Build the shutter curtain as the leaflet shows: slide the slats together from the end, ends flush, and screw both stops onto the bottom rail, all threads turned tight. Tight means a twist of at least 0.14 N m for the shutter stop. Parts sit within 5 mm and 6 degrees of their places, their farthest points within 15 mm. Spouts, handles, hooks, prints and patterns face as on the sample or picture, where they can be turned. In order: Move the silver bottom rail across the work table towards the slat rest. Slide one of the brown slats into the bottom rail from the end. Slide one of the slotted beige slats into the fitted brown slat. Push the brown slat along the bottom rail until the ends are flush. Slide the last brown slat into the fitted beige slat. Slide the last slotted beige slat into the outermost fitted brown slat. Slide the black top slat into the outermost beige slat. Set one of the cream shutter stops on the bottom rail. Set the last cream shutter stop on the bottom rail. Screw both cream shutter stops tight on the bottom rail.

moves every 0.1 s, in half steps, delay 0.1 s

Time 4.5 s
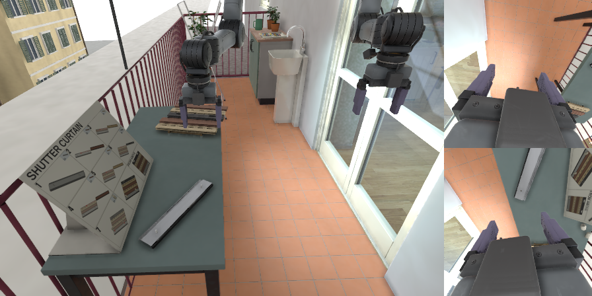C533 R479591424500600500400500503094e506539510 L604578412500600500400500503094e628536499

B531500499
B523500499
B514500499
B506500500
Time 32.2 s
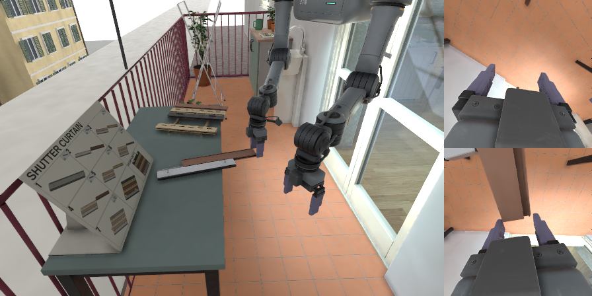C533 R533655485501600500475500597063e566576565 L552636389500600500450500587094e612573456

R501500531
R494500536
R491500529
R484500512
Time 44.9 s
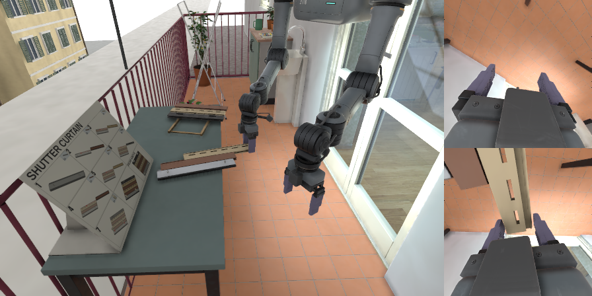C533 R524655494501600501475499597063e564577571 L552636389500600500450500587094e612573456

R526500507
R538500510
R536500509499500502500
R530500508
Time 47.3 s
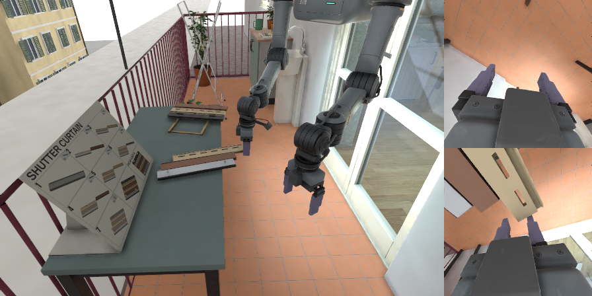C533 R517655484500600500514500599038e560574559 L552636389500600500450500587094e612574456

R446498486e460488482
R459498491e467490489
R476500494e482494492
R490500497e493498496
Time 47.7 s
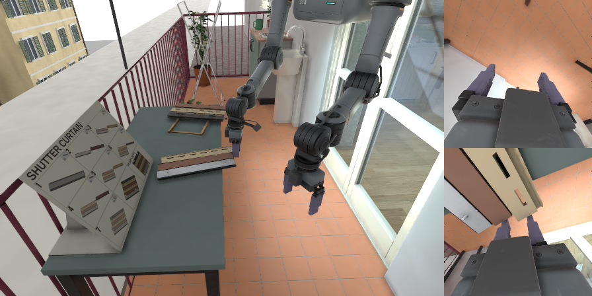C533 R508655482500600500514500599038e553572555 L552636389500600500450500587094e612574456

R498500499e498498499
hold
hold
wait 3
R503486502500502500525
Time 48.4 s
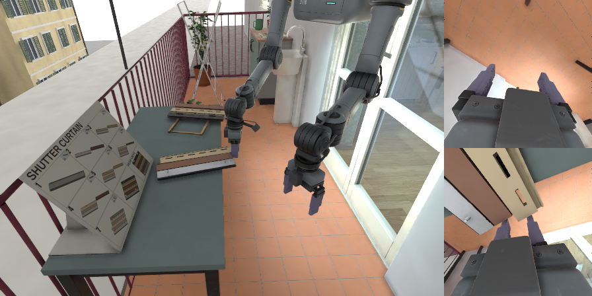C533 R508655482500600500514500599038e552572555 L552636389500600500450500587094e612573456

R509470505
R506446510
R499432522
R490450554
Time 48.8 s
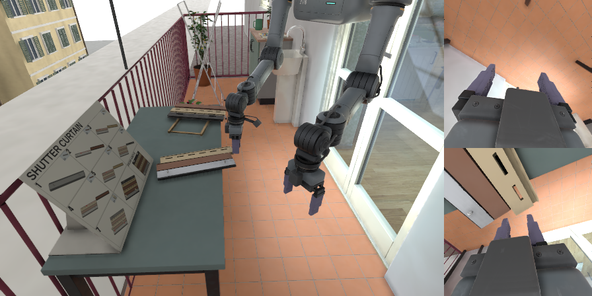C533 R509646483500600500515500599046e555574561 L552636389500600500450500587094e612573456

R483480587
R481498604500502500500
R480500606
R479500603500502500500
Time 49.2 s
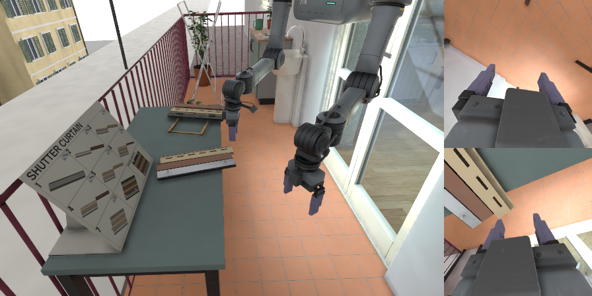C533 R505641502500600499515501599063e561577576 L552636389500600500450500587094e612573456

R479502603
R481502604503502499500
R481502604
R479500603500502500500
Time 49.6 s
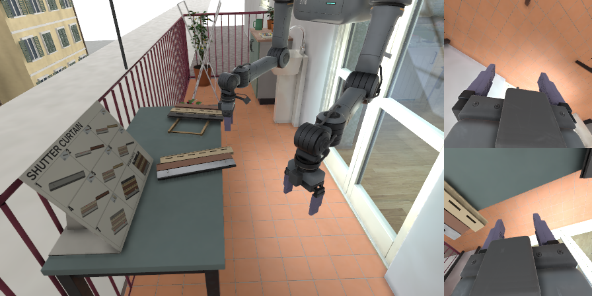C533 R501641525500600500517500599063e570578586 L552636389500600500450500587094e612573456

R480500601
R480502601500502500500
R480500601
R479500603502502501500
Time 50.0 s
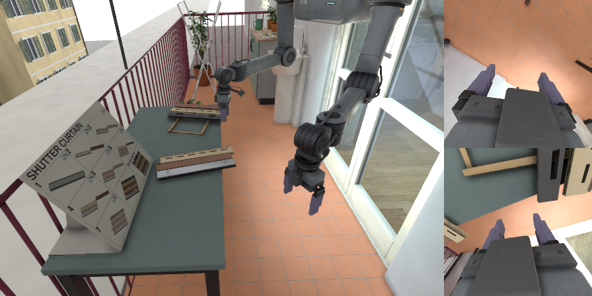C533 R496641548500600499518501598063e578577588 L552636389500600500450500587094e612573456

R479500603
R479500603500502500500
R480500601500504500500
R480500601
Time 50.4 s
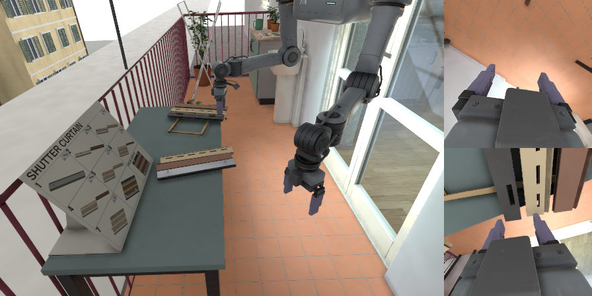C533 R492641571500600499520501598063e581577584 L552636389500600500450500587094e612573456

R480500601
R481506590
R485512576502502501500
R490520547
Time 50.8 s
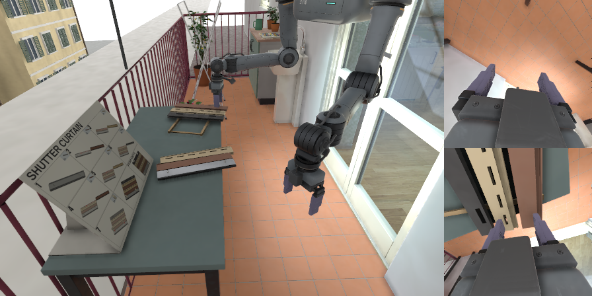C533 R488642592500600499521501598063e576577582 L552636389500600500450500587094e612573456

R495526520
R500518504
R500506500
hold
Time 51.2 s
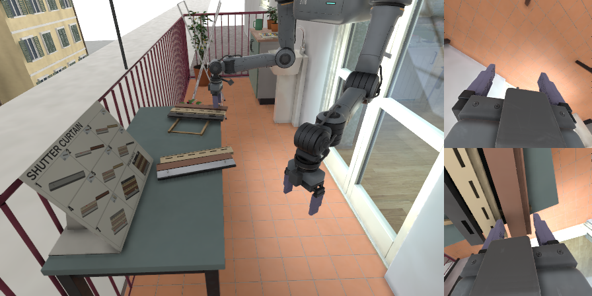C533 R487646596500600500521500598063e575577583 L552636389500600500450500587094e612573456

hold
hold
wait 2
R499508502
R499516502
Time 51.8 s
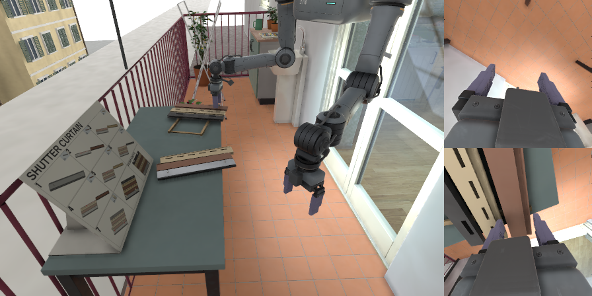C533 R487647596500600500521500598063e575577583 L552636389500600500450500587094e612573456

R499516502
R499512502
R501506503
R502502505
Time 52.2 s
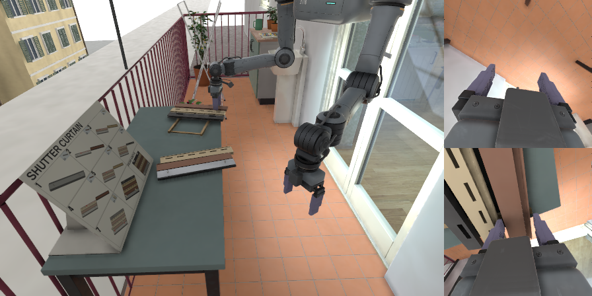C533 R487650597500600500521500598063e574577584 L552636389500600500450500587094e612573456

R502500505
hold
hold
R500500500
R500506500
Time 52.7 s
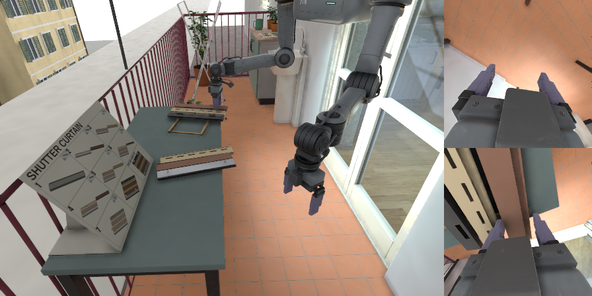C533 R487650598500600500521500598063e575577584 L552636389500600500450500587094e612573456

R500512500
R500512500
R500510500
hold
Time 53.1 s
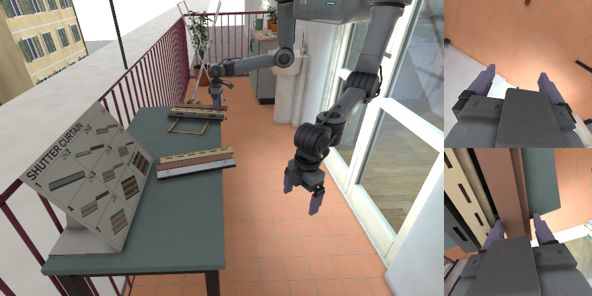C533 R487652598500600500521500598063e574577584 L552636389500600500450500587094e612573456

hold
hold
R500500500501500498460
R500500500501500498460
R500500500500500500460
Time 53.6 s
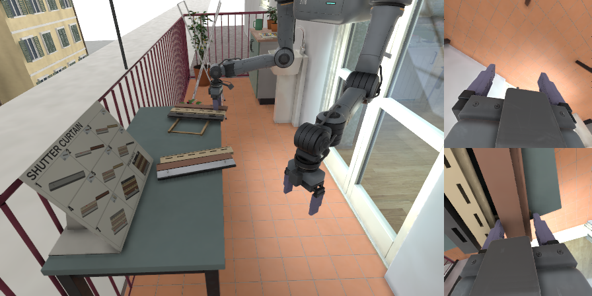C533 R487652598500600500521500598063e574577585 L552636389500600500450500587094e612573456

hold
R500500500500500500490
R500500500500500500490
R500492500500500500490
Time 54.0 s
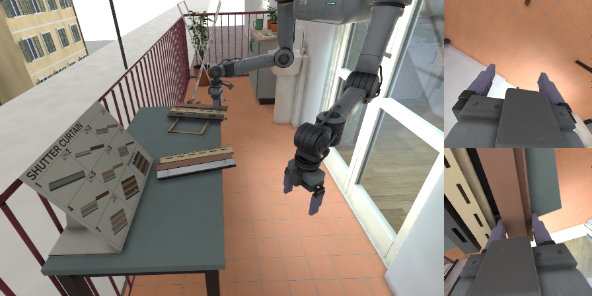C533 R487652598500600500521500598055e574577584 L552636389500600500450500587094e612573456

R500478500
R501464498
R506454494
R521458479500498500500
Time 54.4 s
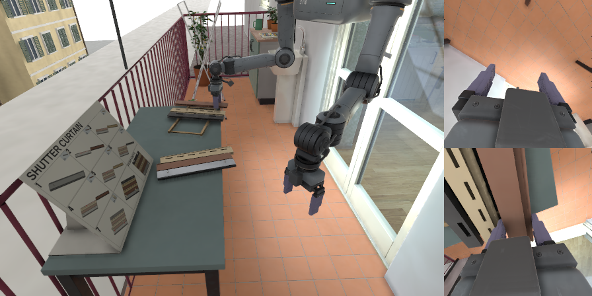C533 R487645597500600500521500598055e576577583 L552636389500600500450500587094e612573456

R541472459500494500500
R559488439500490500500
R570496429500488500500
R573500426499488502500
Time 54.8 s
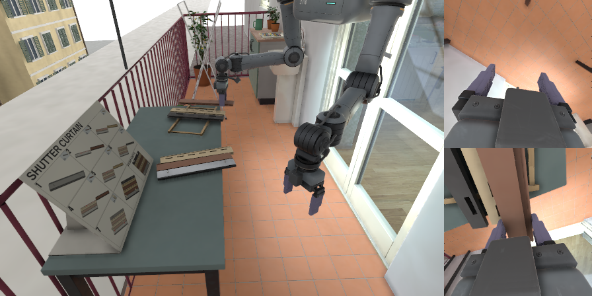C533 R499641585500600501515499599055e589575583 L552636389500600500450500587094e612573456

R573500424499488502500
R573500424498488499500
R572500425498488499500
R573500424500488500500
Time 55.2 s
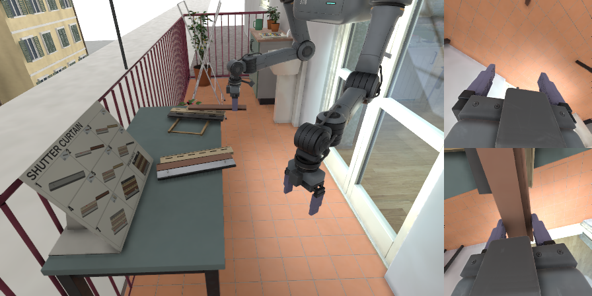C533 R516641568500600500506500600055e601570594 L552636389500600500450500587094e612573456

R573500424500488500500
R572500425497486501500
R574500422497486501500
R574500422500488500500
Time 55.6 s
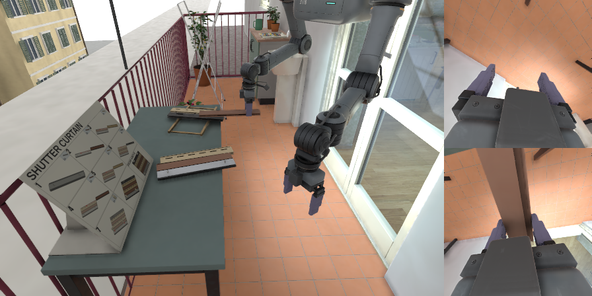C533 R533641551500600500496500600055e596567612 L552636389500600500450500587094e612573456

R570500424500488500500
R570500424498488499500
R574500422498488499500
R571500423500488500500
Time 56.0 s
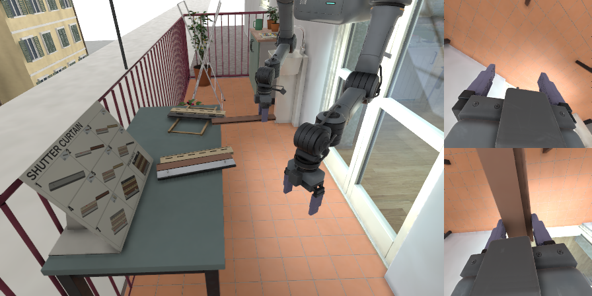C533 R549641534500600500487500599055e579569618 L552636389500600500450500587094e612573456

R570500424500488500500
R565506429500488500500
R556516437500490500500
R539530455499492502500
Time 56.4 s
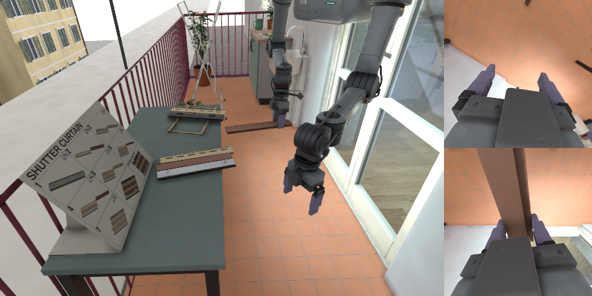C533 R564643519500600501478499598055e568574608 L552636389500600500450500587094e612573456

R521546475
R509550489e504504484
R502542497498500499500e503502490
R498526499
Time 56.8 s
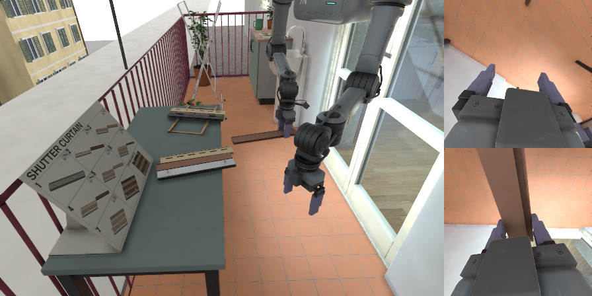C533 R567653516500600500476500597055e568575603 L552636389500600500450500587094e612573456

R497510501
hold
hold
hold
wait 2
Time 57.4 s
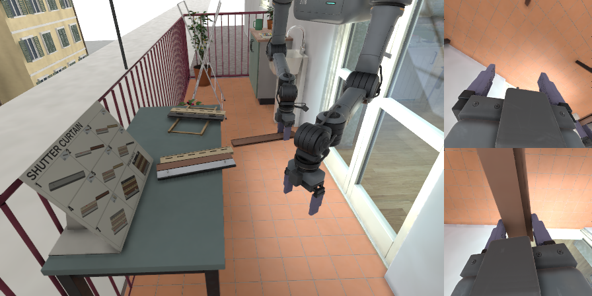C533 R567654516500600500476500597055e568575603 L552636389500600500450500587094e612573456

hold
R492500498503500502500
R486502497508500502500
R484500496508500502500
R487500495504500500500
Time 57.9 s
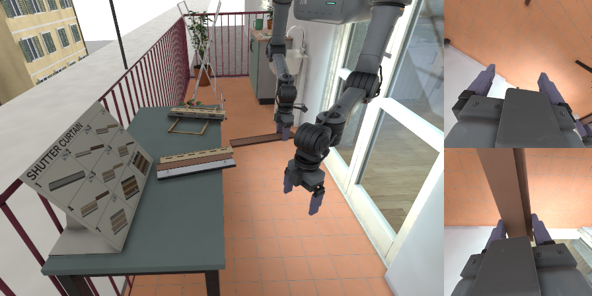C533 R565655515499600504476496597055e567576600 L552636389500600500450500587094e612573456

R488500498503500499500
R489500499
R489502499
R490502497
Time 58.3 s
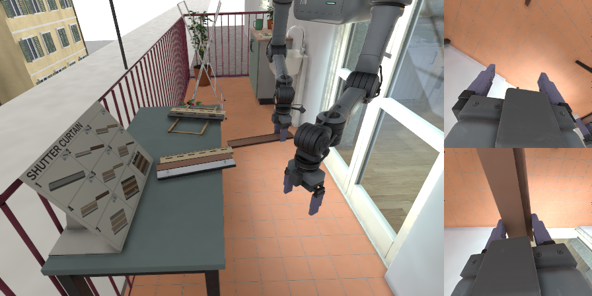C533 R562655515500600505476495597055e568576599 L552636389500600500450500587094e612573456

R495500497
hold
hold
R486500497
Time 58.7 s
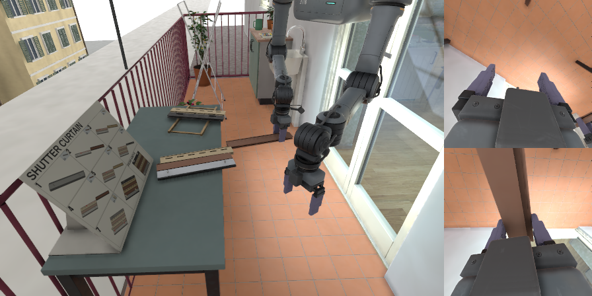C533 R562655514500600505476495597055e568576599 L552636389500600500450500587094e612573456

R473500494
R468498491
R470498492
R467500493499500502500
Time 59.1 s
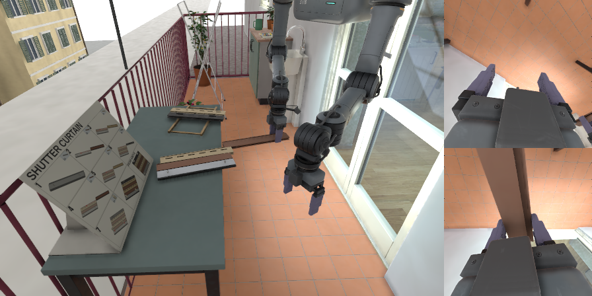C533 R555655513500600505476495597055e568577597 L552636389500600500450500587094e612573456

R461500492497500501500
R450500488494500499500
R438502484493500496500
R427502482
